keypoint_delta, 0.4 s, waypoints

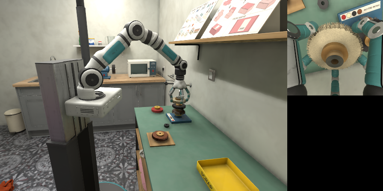R 258 378 1103, 0 100 0, 90 0 44, 102, tips 0 -61 147, 57 -18 146, 34 47 146, -34 47 146, -56 -18 147. Base. Camera 1413, 0 30 95, 100 0 0

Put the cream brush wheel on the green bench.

R545635445508500519490499486t500525496i465509491m480471491r521473492l534511492 B500500500
